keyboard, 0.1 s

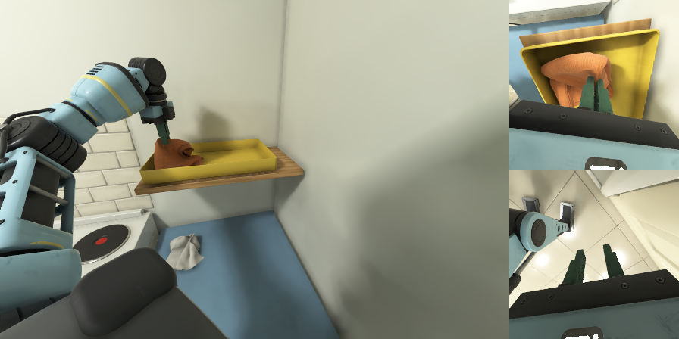R 261 923 -216, 0 100 -1, 96 0 -26, 32. L -311 166 579, -4 99 12, 10 -11 99, 4. Base. Head 36 26. Camera 1474, 0 44 90, 100 0 0

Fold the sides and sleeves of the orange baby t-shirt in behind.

L> d7 r10 s1 i2 x2
